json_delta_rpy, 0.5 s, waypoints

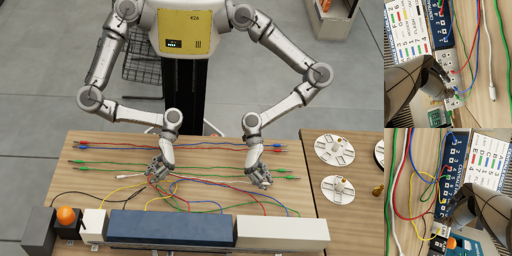R 655 -100 94, 47 -70 -54, 83 56 0, 10, tips 16 32 134, 16 69 136, 7 47 81, -11 44 71. L 665 335 94, 52 66 -55, -79 61 0, 9, tips 16 -32 134, 17 -69 135, 7 -47 80, -11 -43 71. Base. Camera 1385 49 1246, -65 0 -76, -3 100 3

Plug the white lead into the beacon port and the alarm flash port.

{"right": {"position": {"x": -44.0, "y": -106.6, "z": -18.7}, "rotation": {"roll": -0.8, "pitch": -0.3, "yaw": -20.2}, "thumb": {"thumb_x": -0.3, "thumb_y": 0.2, "thumb_z": -0.1}, "index": {"index_x": -0.2, "index_y": -0.2, "index_z": 0.0}, "middle": {"middle_x": -0.1, "middle_y": 0.1, "middle_z": 0.2}, "ring": {"ring_x": -0.5, "ring_y": -0.2, "ring_z": -0.6}}, "left": {"position": {"x": -51.2, "y": 8.4, "z": -29.5}, "rotation": {"roll": 0.6, "pitch": -0.6, "yaw": 30.6}, "thumb": {"thumb_x": 0.3, "thumb_y": -0.1, "thumb_z": 0.0}, "index": {"index_x": 0.3, "index_y": 1.2, "index_z": 0.6}, "middle": {"middle_x": -0.1, "middle_y": -0.1, "middle_z": 0.2}, "ring": {"ring_x": 0.0, "ring_y": -0.5, "ring_z": -0.6}}, "base": {"forward": -0.1, "left": 0.0, "turn_left": 0.0}}
